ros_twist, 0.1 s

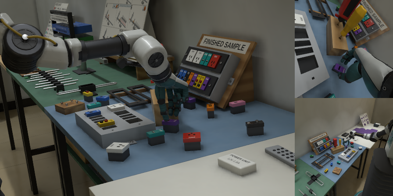R 492 -507 54, 0 0 -100, 96 29 0, 32, tips 14 23 124, 24 71 125, 6 71 125, -10 40 66, -21 39 59. Base. Camera -455 -1461 455, 65 72 -25, 72 -69 -10

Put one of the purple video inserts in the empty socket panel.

twist: {linear: {x: -0.005, y: -0.004, z: 0.005}, angular: {x: 0.00, y: 0.00, z: 0.00}}
gripper: {position: 0.033}
thumb: {thumb_x: 0.000, thumb_y: 0.000, thumb_z: 0.000}
index: {index_x: 0.000, index_y: 0.000, index_z: 0.000}
middle: {middle_x: 0.000, middle_y: 0.000, middle_z: 0.000}
ring: {ring_x: 0.000, ring_y: 0.000, ring_z: 0.000}
little: {little_x: 0.000, little_y: 0.000, little_z: 0.000}
cmd_vel: {linear: {x: 0.000, y: 0.000}, angular: {z: 0.00}}
